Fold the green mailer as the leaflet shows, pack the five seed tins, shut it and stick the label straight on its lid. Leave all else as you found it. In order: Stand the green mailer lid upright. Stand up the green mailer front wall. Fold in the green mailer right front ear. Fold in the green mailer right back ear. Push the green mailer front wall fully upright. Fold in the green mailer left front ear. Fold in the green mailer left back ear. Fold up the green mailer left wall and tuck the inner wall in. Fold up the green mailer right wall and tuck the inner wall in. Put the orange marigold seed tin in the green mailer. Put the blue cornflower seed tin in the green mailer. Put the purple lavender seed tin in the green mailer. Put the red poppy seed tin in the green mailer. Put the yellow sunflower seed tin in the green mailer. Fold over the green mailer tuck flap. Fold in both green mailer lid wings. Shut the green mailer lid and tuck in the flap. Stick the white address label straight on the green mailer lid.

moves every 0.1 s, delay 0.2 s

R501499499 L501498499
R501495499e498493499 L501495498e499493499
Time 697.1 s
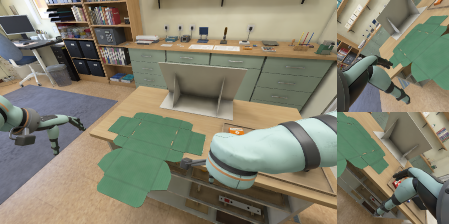C538 R530595309500600500529500596081t513490603i518589604m503590605e594527276 L421582324500600500470500404081t513510603i518411604m503410605e370566250 E518531

R500488498501500500500e495479495 L500488498e497480495
R500480497e492468492 L500481497501500500500e497468493
R500475497e491463491 L500475497e497462494
R501472498e493463490 L500471497e497460497
R501471499e494465490 L501471499e498463499
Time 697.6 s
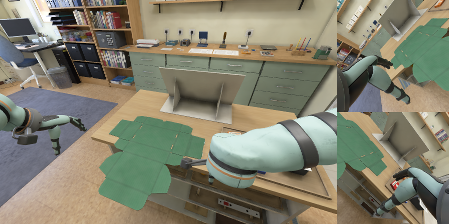C536 R531595312500600501529499596081t513490603i518589604m503590605e592522276 L423582327500600501470501405081t513510603i518411604m503410605e369561251 E518531

R501477500e495471493 L502476500e499470500
R501479500e494473494 L501478500e499472499
R501479500e494473494 L501478500e499473499
R501482499e494476496 L501482499e499476499
R501488498e494480498 L501488498500500500500e499479499
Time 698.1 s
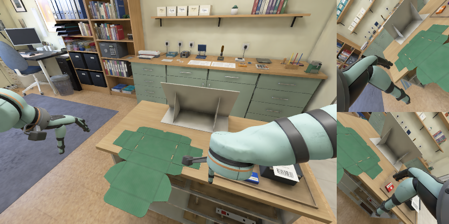C534 R533595318500600500530500596081t513490603i518589604m503590605e591518277 L424582333500600500470500405081t513510603i518411604m503410605e370556256 E518531

R501496498e495489500
Re498496500 L501499499
hold
hold
hold
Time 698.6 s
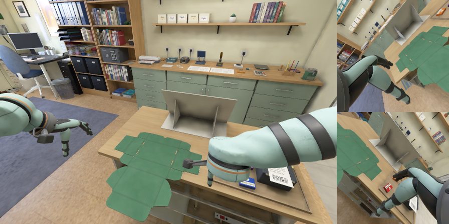C533 R534599320500600500530500596081t513490603i518589604m503590605e590518279 L425585335500600500470500405081t513510603i518411604m503410605e371556258 E518531

R500497498500500500500 B500501500
B500508499
B501519498
B502530497
R494499502 B502541496
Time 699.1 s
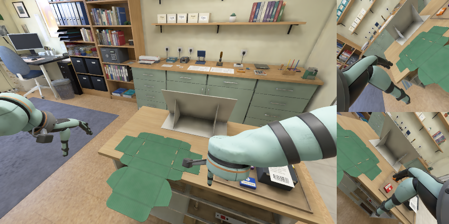C533 R533598320500600500529500596081t513490603i518589604m503590605e587518280 L424584335500600501470500405081t513510603i518411604m503410605e368557259 E518531

B502549496
B503556495
B503560494
B503561494
B503560494
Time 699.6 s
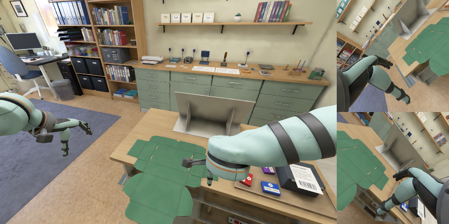C533 R534598320500600500529500596081t513490603i518589604m503590605e589518279 L425585335500600500470500405081t513510603i518411604m503410605e371556258 E518531

B503558495
B502552495
B502544496
B502535497
B501524498
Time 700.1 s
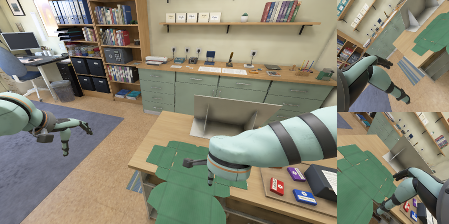C533 R535598319501600500529500596081t513490603i518589604m503590605e591517278 L426585334501600500470500405081t513510603i518411604m503410605e372556257 E518531

B500513498
hold
hold
hold
hold
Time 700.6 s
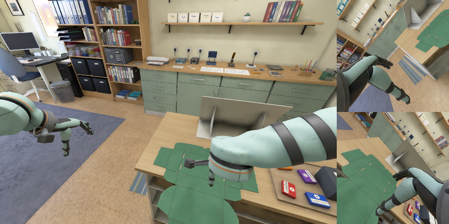C533 R535598319500600500530500596081t513490603i518589604m503590605e590517278 L426585334500600500470500405081t513510603i518411604m503410605e371556258 E518531

hold
E497502
E479516
E450537
E422558
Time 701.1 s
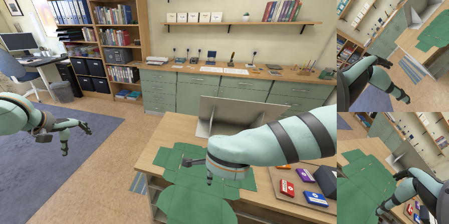C534 R532598321500600500527500596081t513490603i518589604m503590605e589517280 L423585333501600500473500404081t513510603i518411604m503410605e371556254 E516532

E411566
E422558
E451536
hold
hold
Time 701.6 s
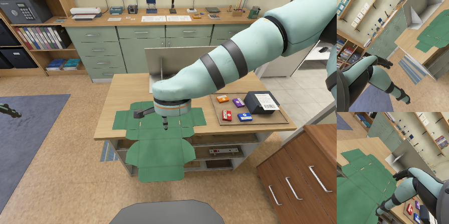C551 R494592328500600500488500599081t513490603i518589604m503590605e561511313 L388578298500600500512500401081t513510603i518411604m503410605e370550205 E494549

hold
hold
hold
hold
hold
R501500497499500501500
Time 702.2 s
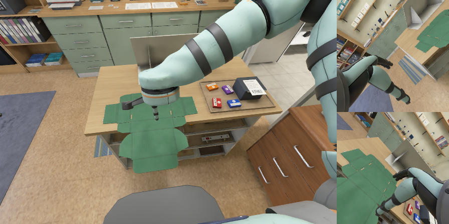C552 R491592328500600500485500599081t513490603i518589604m503590605e559511315 L386578295500600500514500401081t513510603i518411604m503410605e371550202 E492550

R500503493495501502500
R497507487490503504500
R495511481486504506500e503511505
R492513475481505509500e505515506
R489512469476507511500e508521508
R486509463471510513500e511526509
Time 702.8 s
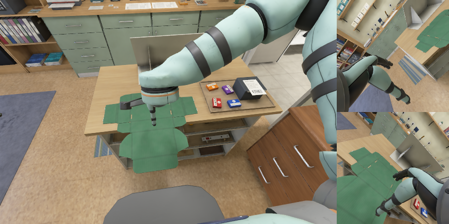C552 R489596321492598483489516598081t513490603i518589604m503590605e561516317 L386578295500600500514500401081t513510603i518411604m503410605e371550202 E492550

R483505459467512515500e511529508
R479498458462515518500e513533508
R476488459458518520500e516540506
R473476465454521521500e518543504
R473466475450525521500e521547502
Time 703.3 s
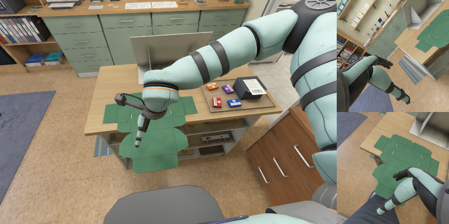C552 R477598298459565436498569572081t513490603i518589604m503590605e567533321 L386578295500600500514500401081t513510603i518411604m503410605e371549202 E492550

R475457491447529521500e523550498
R479451510444532521500e525551494
R485448530441535521500e524552489
R491449548439535521500e519553486
R498451564437534521500e512552484
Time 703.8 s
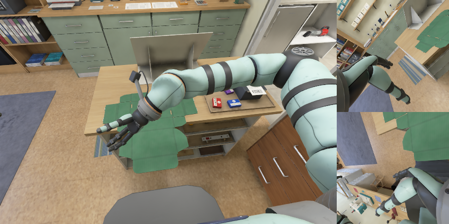C552 R462574294416477451481597488081t513490603i518589604m503590605e578557320 L386578295500600500514500401081t513510603i518411604m503410605e371550202 E492550

R509463577434533520500e508552482
R523482587431532519500
R538504590430531519500
R550527584430529519500e507549470
R557548572429526518500e506547466
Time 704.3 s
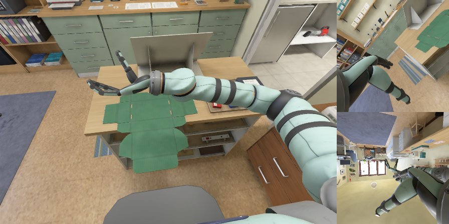C552 R466555338433456560428521434081t513490603i518589604m503590605e584582310 L386578295500600500514500401081t513510603i518411604m503410605e371550202 E492550

R560564555430523518500e505543464
R561574535432520518500e505540462
R558577516435517519500e504537461
R553574498438514520500e503532460
R549567484442512521500e503527460
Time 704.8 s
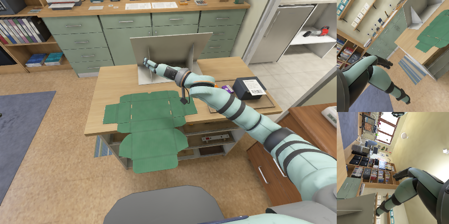C552 R498590370467550580418442502081t513490603i518589604m503590605e588603292 L386578295500600500514500401081t513510603i518411604m503410605e370550202 E492550

R543557474447509521500e502523461
R538547468452507522500e502520463
R535536465457505522500e503516465
R531526464463504521500e502512467
R529518466468503520500e502509469
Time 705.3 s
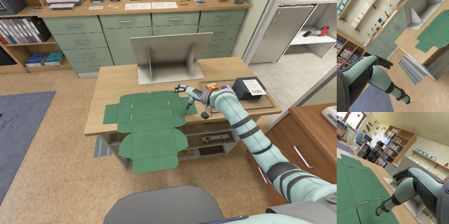C552 R520624356446583512447456573081t513490603i518589604m503590605e590615271 L386578295500600500514500401081t513510603i518411604m503410605e370550202 E492550

R526511469473502519500e502507473
R523507473478502517500e502506476
R520504477483501515500e501504480
R517501481487501512500e501502484
R514500485490501509500e501501487
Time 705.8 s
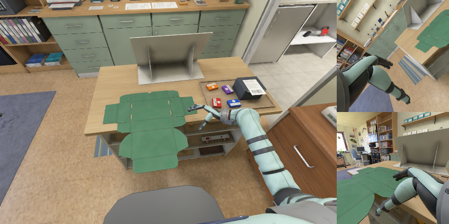C552 R534631339420556477463484591081t513490603i518589604m503590605e591619256 L386578295500600500514500401081t513510603i518411604m503410605e370550202 E492550

R510499490494500506500e500501492
R505499495497500503500
hold
hold
hold
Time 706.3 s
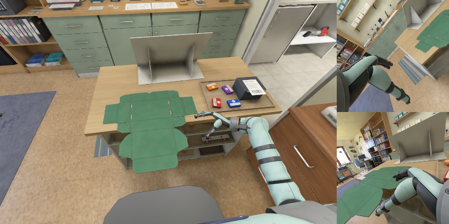C552 R539631333414542472465491593081t513490603i518589604m503590605e591619252 L386578295500600500514500401081t513510603i518411604m503410605e370550202 E492550

hold
R501498499
R501497499
hold
R501498499
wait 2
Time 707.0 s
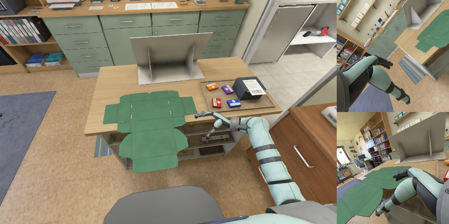C552 R539630333414542472465491593081t513490603i518589604m503590605e592619252 L386578295500600500514500401081t513510603i518411604m503410605e370550202 E492550

hold
Le499508502
Le500514504
R501503500500500502500 L504501503500502500500e499516509
R500516499498499506500e491505502 L514512516500512500500e496512519
R499530499496499510500e494506501 L525523531500522500500e494503531
R499537501495499512500e484508509 L532529541500528500500e493498541
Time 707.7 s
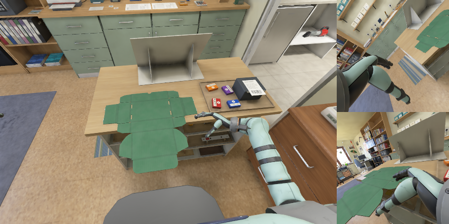C552 R539633333413540471465491593081t513490603i518589604m503590605e589620253 L388580297500600500511500401081t513510603i518411604m503410605e369556207 E492550

R498537502495498513500 L535530545501531499500e495506548
R493536499495498514500 L535533545502531499500e501530554
R488530498495499514500 L535532545502531499500e509547558
R483518496495499512500 L536532544501532499500e519550562
R481507495496499509500 L538533544501532499500
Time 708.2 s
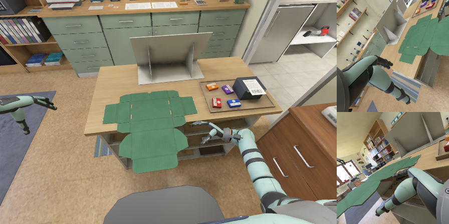C552 R536651332407514466464491593081t513490603i518589604m503590605e579622260 L404597319500600500458500409081t513510603i518411604m503410605e369565234 E492550

R488501497498500505500 L538533544502532499500
L538533543502531500500
R501499499 L540535540502526500500
L541536537502519500500
L541537533501509500500
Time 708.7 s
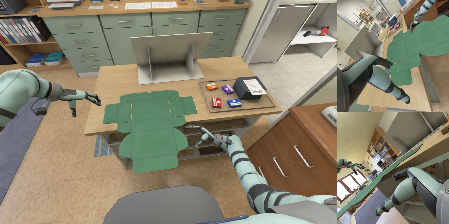C552 R530654331406501465465491593081t513490603i518589604m503590605e575622262 L424616344501600500414501449081t513510603i518411604m503410605e387583267 E492550

L539537528
L533532521
L526525515502500501500
L514513508
hold
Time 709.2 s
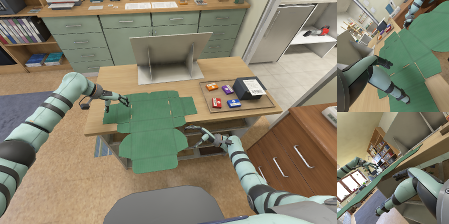C552 R530654331406501465465491593081t513490603i518589604m503590605e575622262 L444635359502600499408501460081t513510603i518411604m503410605e408589282 E492550

hold
hold
hold
hold
L499497499
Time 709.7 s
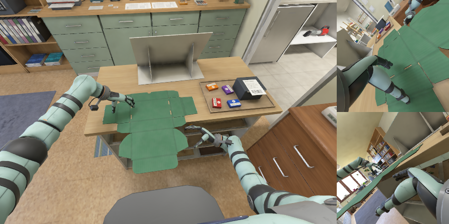C552 R530654331406501465465491593081t513490603i518589604m503590605e575622262 L446638361501600501408501460081t513510603i518411604m503410605e409590283 E492550

hold
hold
R497498498500499501500 L500500498
R485499496498499505500 L502508498
R471501494497499508500 L503516498
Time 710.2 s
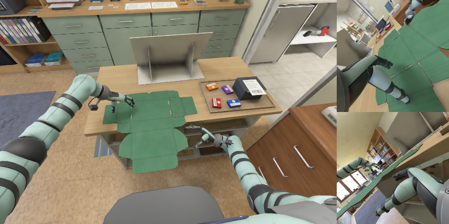C552 R529654331407501464465491593081t513490603i518589604m503590605e574622262 L446638361501600501408501460081t513510603i518411604m503410605e409590283 E492550

R465501494496499509500 L502516498
R464499495496499509500 L500512499
R469499496498500507500 L499508499
R476498496498500505500 L500507498
R486494497499500502500 L501507499
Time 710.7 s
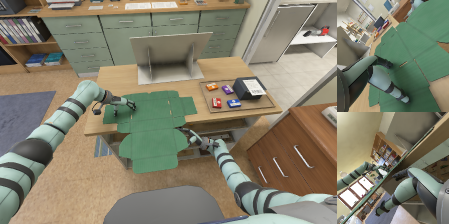C552 R512654328408484464465491593081t513490603i518589604m503590605e563623265 L447644361502600501408502460081t513510603i518411604m504410605e412592283 E492550

R495489499501501499500
R499487500502502498500
R499485501502503498500
R497483502503503496500 Lm499500502
R495482504504503493500
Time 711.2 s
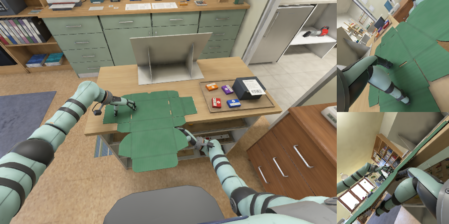C552 R508649328407485466467490594081t513490603i517588604m503590605e561624259 L447645362502600502408503460081t513512603i518411604m504411604e412592284 E492550

R493481506506505490500i502501500e506503486 Lt500498501
R492481508508506487500i503502499e512502488 L500508498498500502500
R491483510508506485500i503503499e516500493 Lm499500502
R490485511508506485500i504505499e521498500
R490487511507505484500i504507498e526496506
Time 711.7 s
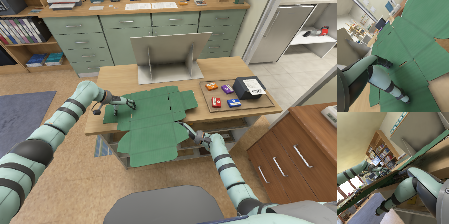C552 R504641332404510474473486595081t513490603i516584606m503590605e567625253 L446644362504600503409505460081t513510603i518411604m503410604e412592284 E492550

R489487511507504482500i505508497e524495511 Lt500501500
R486484510507504481500e517495512 Lm501502503
R483481509507504481500i504505498e507497512
R483486509506504482500i504506498
R485493511505504483500 Lm502501504
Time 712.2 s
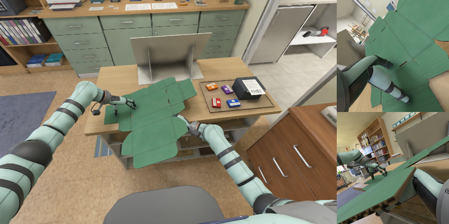C552 R497635337411544486476482595081t513489603i518588605m503590605e577623258 L446643363506600504409507459081t513510603i518411604m502410604e411593284 E492550

R485496512503503484500
R487498510501503487500i501504499
R494502507500501496500
R505503501498497506500i500501500
R512504496496495514500i500501500 Li502499500m505500502
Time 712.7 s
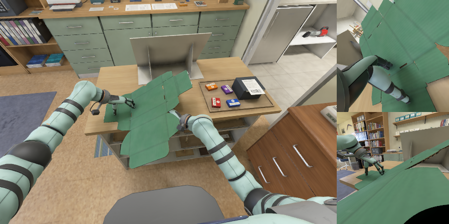C552 R493632341421561494478481596081t513489603i520592603m503590605e571624261 L446642363507600505409508459081t513510603i517412604m500411606e411593284 E492550

R517505492495495519500i500499500 Lm505501502
R520512492494495521500i501498501e513499491
R520518493493495522500i502499501e496503489 Li499500500
R516516492493495522500 Li499500500m504503503
R512512490493495521500i503499501 Lm504505503
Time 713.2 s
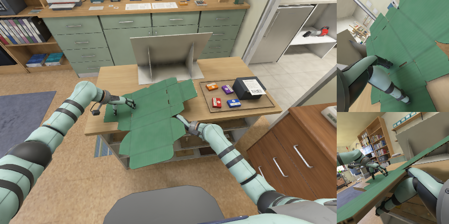C552 R500638335406529480475484595081t513490603i517591603m503590605e579623257 L446643362506600504409507459081t513510603i518411604m503408605e411593283 E492550

R510510491494495517500
R508508493495495512500 L500508497496500504500m503507502
R504504496497497507500i504499501 L494499497494493501500
R501500498i504500500 L486490497492483498500m502509502
R500499498 L479488498491471493500m501508502
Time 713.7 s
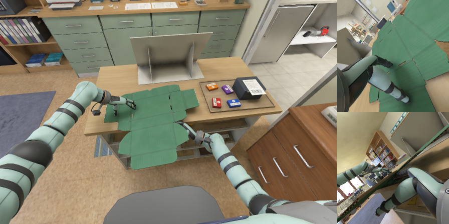C552 R505642330404500471472487595081t513490603i518588605m503590605e573624255 L445643361506600501411506454081t513510603i518411604m506408606e410593281 E492550

L476492497490461488500m498499499
Ri500501500 L475497497489457485500m497497498
L476500497490459485500m497496498
Ri499500500 L479506498493468489500
Ri499500500 L485511498495480493500
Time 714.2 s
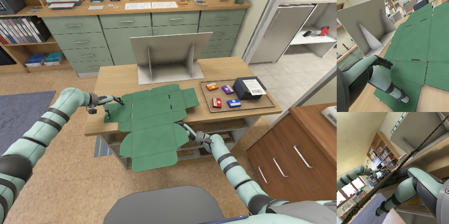C552 R505642330404500471471487595081t513489603i520590604m503590605e574624255 L434641360531595495463507407081t513511603i518411604m504412606e400595270 E492550

Ri499500500 L492511499498490497500
Ri499500500 L498509499
L500508498
R500499500i499500500
L500507499
